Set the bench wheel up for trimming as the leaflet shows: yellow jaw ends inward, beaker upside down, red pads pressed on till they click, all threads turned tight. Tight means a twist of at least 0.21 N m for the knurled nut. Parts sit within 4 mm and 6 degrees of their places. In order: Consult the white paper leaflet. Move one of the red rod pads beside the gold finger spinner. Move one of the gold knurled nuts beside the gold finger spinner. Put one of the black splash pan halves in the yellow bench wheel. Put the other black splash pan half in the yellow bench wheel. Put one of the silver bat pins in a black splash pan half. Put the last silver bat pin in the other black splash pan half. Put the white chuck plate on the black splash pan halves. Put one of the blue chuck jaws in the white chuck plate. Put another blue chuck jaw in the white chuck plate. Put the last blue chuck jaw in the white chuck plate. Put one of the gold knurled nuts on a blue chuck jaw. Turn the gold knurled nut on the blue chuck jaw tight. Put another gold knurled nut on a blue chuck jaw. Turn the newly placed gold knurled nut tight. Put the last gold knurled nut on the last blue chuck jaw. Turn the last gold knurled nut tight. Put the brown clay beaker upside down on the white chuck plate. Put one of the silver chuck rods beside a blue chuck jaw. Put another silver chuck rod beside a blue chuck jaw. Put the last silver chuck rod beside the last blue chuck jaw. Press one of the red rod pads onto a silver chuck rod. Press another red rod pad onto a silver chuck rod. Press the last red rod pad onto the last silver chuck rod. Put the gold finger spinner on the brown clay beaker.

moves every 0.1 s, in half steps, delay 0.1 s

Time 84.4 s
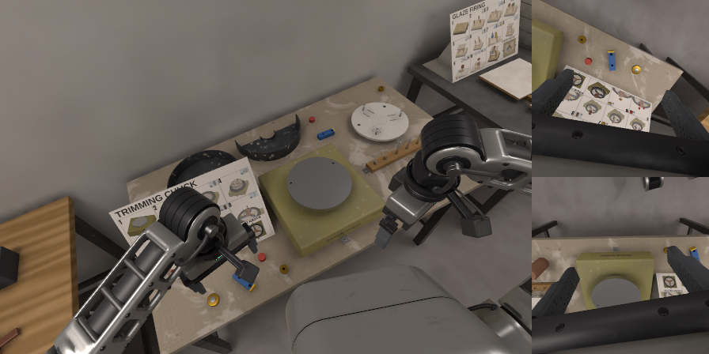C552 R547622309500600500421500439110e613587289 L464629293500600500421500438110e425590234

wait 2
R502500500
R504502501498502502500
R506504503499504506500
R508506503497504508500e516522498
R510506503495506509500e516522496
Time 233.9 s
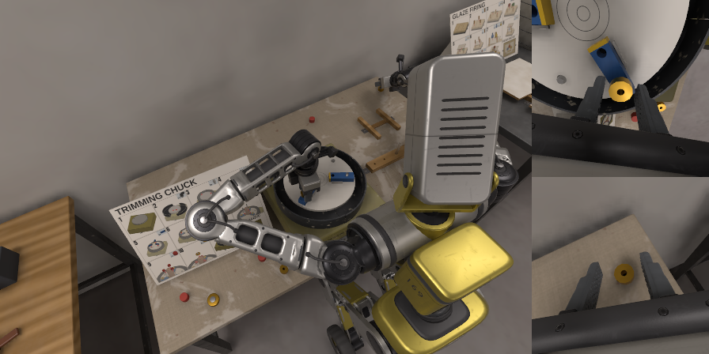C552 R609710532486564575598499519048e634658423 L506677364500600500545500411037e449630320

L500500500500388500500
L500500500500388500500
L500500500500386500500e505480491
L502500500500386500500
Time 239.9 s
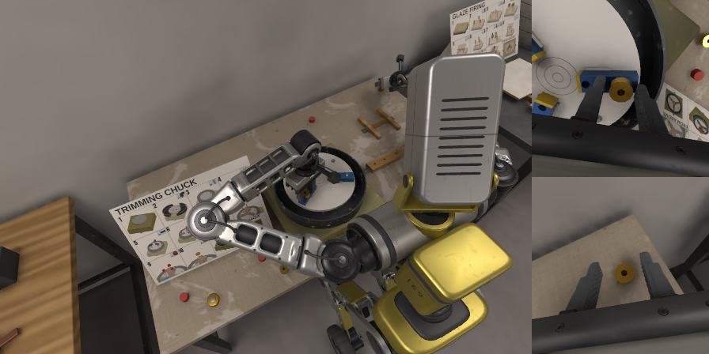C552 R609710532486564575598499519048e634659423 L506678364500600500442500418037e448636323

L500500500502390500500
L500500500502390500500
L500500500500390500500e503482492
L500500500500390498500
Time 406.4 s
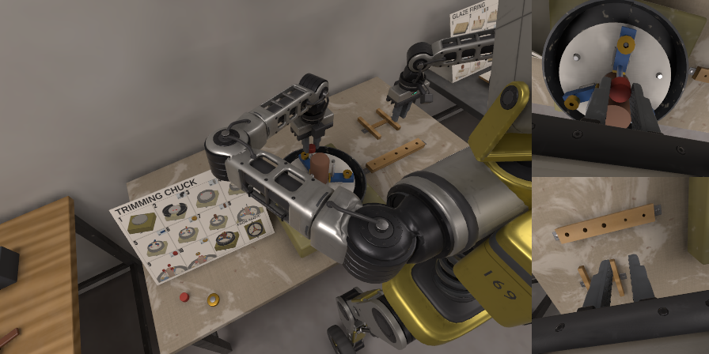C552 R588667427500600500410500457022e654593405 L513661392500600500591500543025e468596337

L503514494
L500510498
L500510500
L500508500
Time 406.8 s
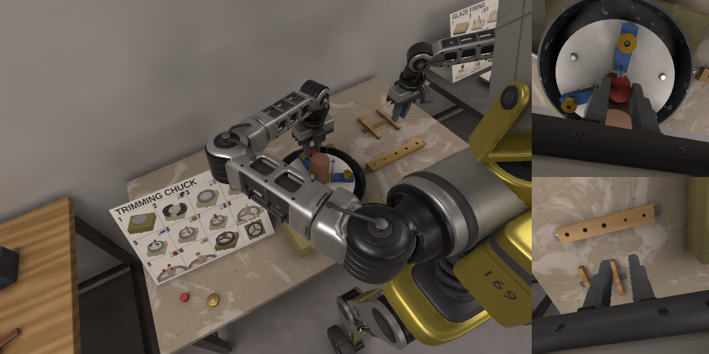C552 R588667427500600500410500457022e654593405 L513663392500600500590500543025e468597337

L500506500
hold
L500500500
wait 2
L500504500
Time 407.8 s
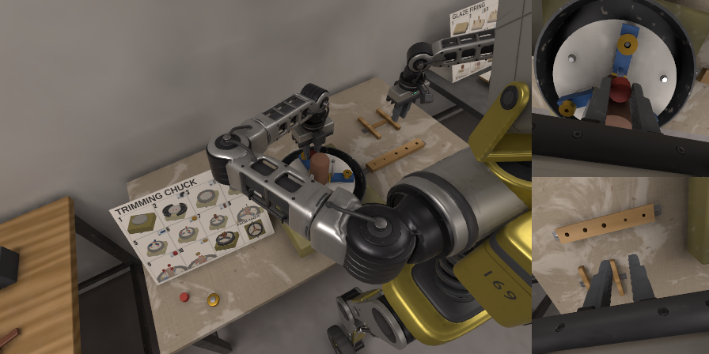C552 R588667427500600500410500457022e654593405 L513665392500600500590500543025e468599337

L500514500
L500518498
L500520498
L500520498
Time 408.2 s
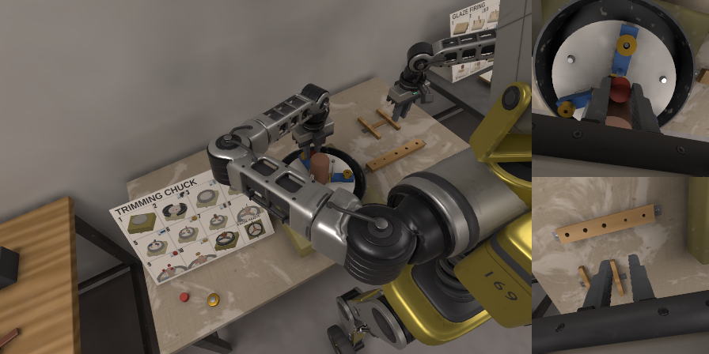C552 R588667427500600500410500457022e654593405 L513666392499600501590500543025e468599337

R498502502
hold
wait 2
L500510498
L500502498498500498513e500490502
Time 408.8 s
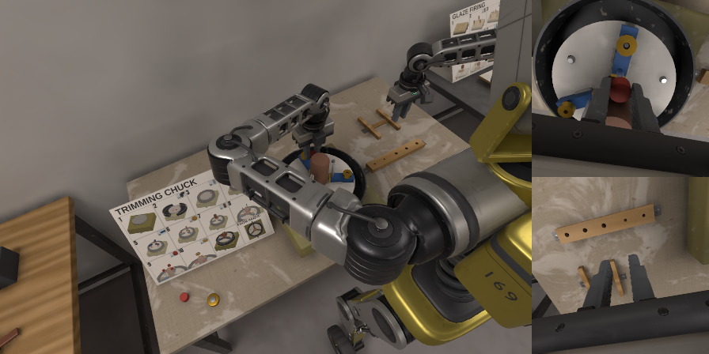C552 R588668427500600500410500457022e654593405 L513666392499600500590501543024e468599337

Le498492498
L500500498500502500500
L500498500
L500492500
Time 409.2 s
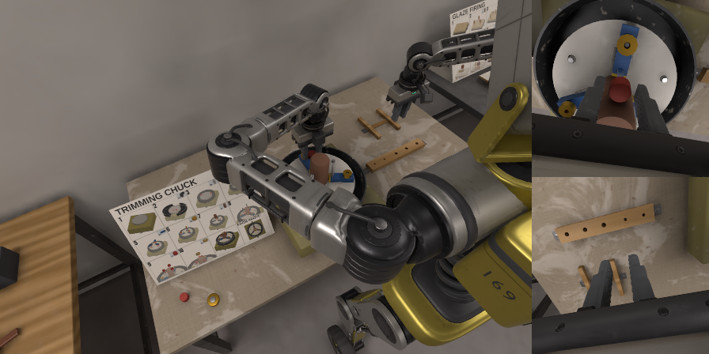C552 R588667427500600500410500457022e654593405 L513666392500600500591500542037e468598337

L500456502
L500416500500498500509
L493408493500500500500
L482428484500504500500
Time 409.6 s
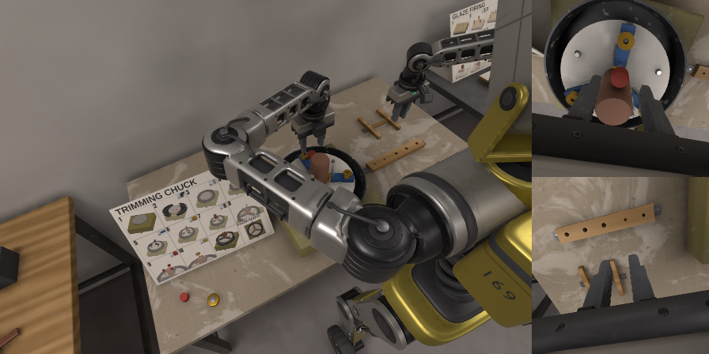C552 R588667427500600500410500457022e654593405 L513652391500600500591500542046e467591336

L462468469500516500500
L446504452498526500500
L432532442498532500500
L426546439500534500500
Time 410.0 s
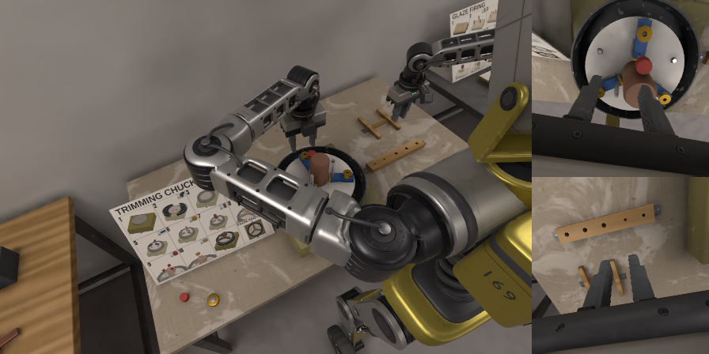C552 R588668427500600500410500457022e654593405 L502650382499600500596500527046e459591325

L423550435500534500500
L425550435500532500500
L425548435500532500500
L425550435498534500500
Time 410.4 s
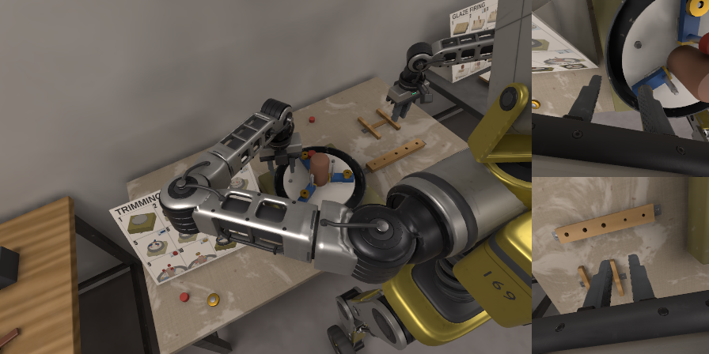C552 R588668427500600500410500457022e654593405 L486661369500600501600500502046e452596306

L423550435498534500500
L423550435500534500500
L423548435500532500500
L425548435500532500500
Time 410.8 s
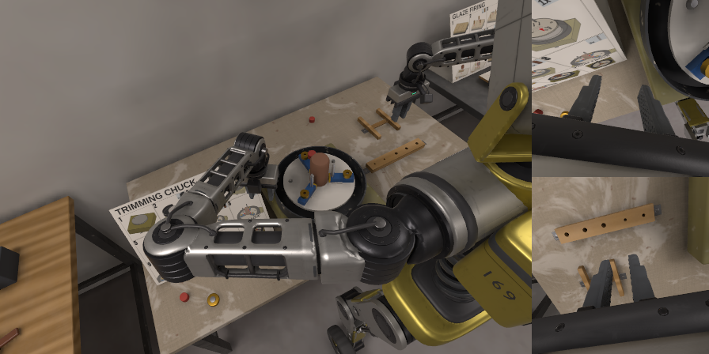C552 R588668427500600500410500457022e654593405 L470672355500600500598500478046e450598288

L425548435500534500500
L423550435500534502500
L424548437500534502500
L423548435500534500500
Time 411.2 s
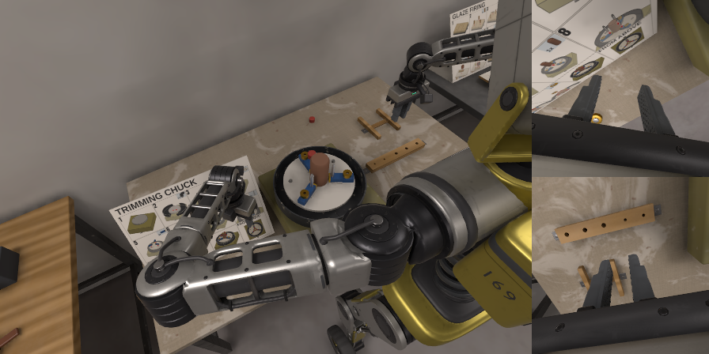C552 R588668427500600500410500457022e654593405 L454682341500600500589500455046e451599274

L423548435500534500500
L425548435500534500500
L425548435500534500500
L425550435500534500500
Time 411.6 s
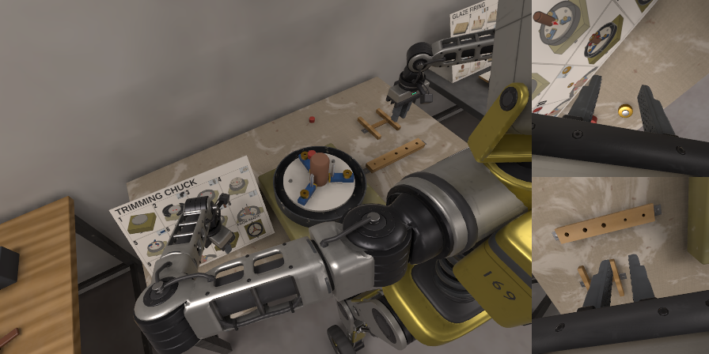C552 R588668427500600500410500457022e654593405 L437692327500600500575500434046e453599268

L423550435500532502500
L424548437500534502500
L424548437500534500500
L423548435500534500500
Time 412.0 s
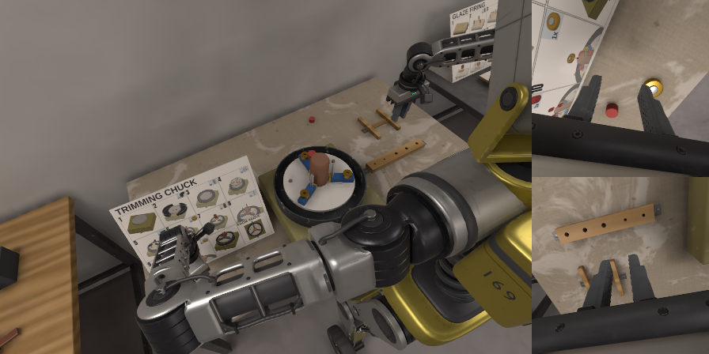C552 R588668427500600500410500457022e654593405 L421703313500600500557500418046e453601268

L425548435500534500500e494520533
L430544440500532502500e495528537
L451524466500522504500
L484510484
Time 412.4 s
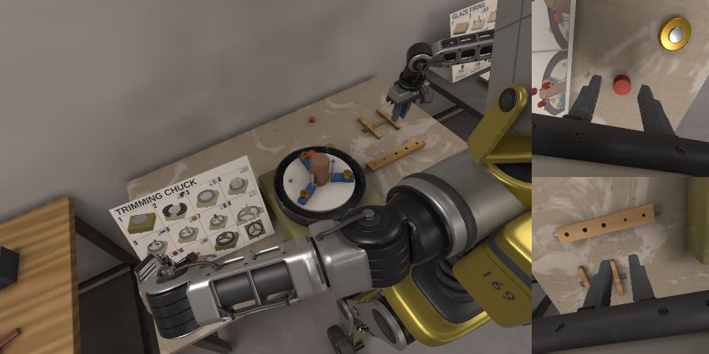C552 R588668427500600500410500457022e654593405 L407712301500600500539500408046e452606275

hold
hold
L502524500
L502544500500500498500
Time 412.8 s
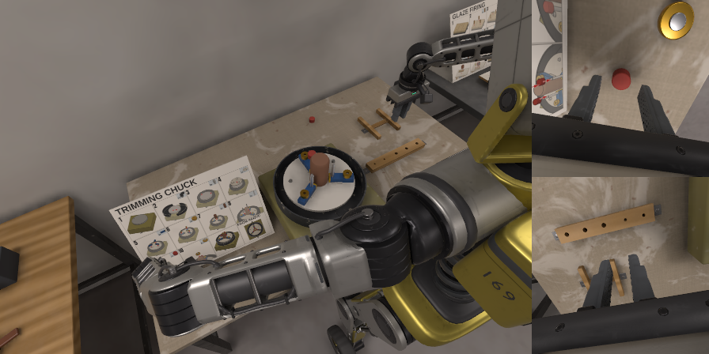C552 R588667427500600500410500457022e654593405 L407713301499600501538501408046e452608276

L502538500
L500520500500500500460
L500506500500500502460
L500502502500500500460
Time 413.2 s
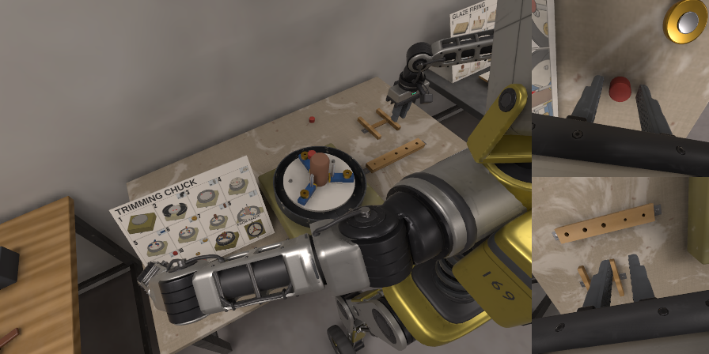C552 R588668427500600500410500457022e654593405 L408719301500600500538500408025e453612279

L498500500500500500490
L504496503500502500490
L531478520500520500490
L560460541500538500500
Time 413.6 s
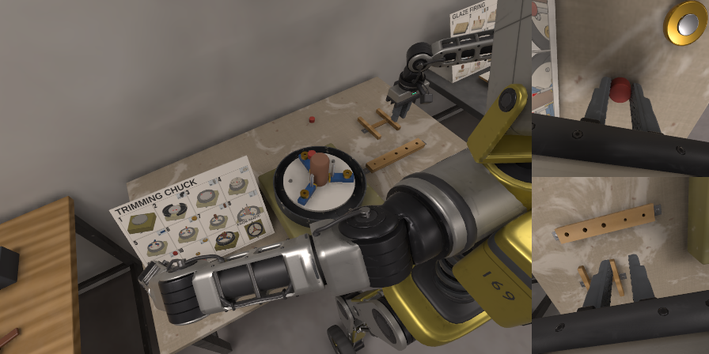C552 R588668427500600500410500457022e654593405 L410717303500600500533500406025e452609277

L575450553500548500500
L577448555500548500500
L577450553500548498500
L575450551500548498500
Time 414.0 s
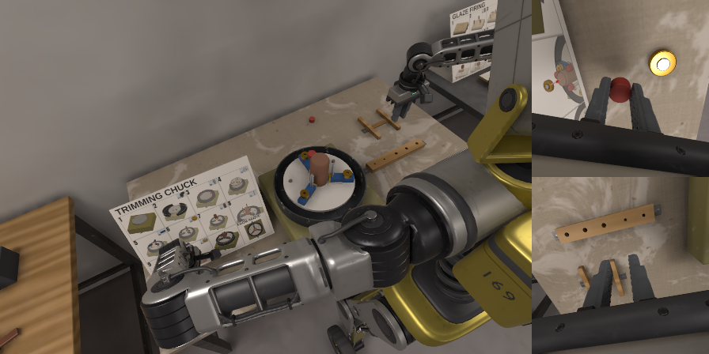C552 R588668427500600500410500457022e654593405 L426706314500600500498500400025e453601269

L575450553500550498500
L577450553500550500500
L577450553500548500500
L575450553500548498500
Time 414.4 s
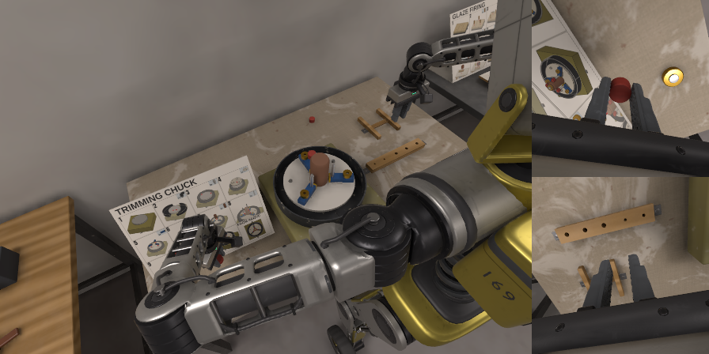C552 R588668427500600500410500457022e654593405 L442695325500600501463500407025e453599267

L575452555498548498500
L575450555500548500500
L575450553500548500500e490494533
L575450553500548500500
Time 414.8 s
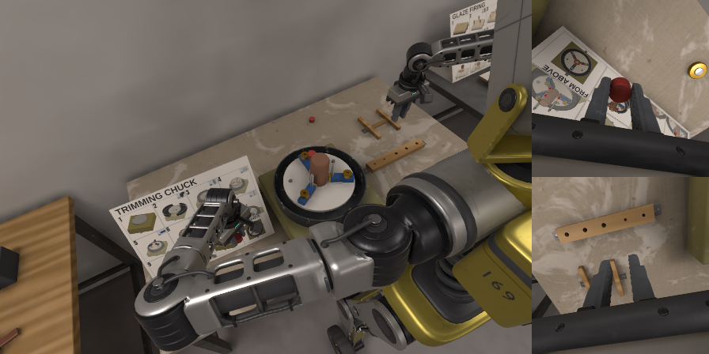C552 R588668427500600500410500457022e654593405 L458685337500600500432500426025e452599272

L575450553500550498500
L577452551500550498500
L577450553500548500500
L575450553500548500500
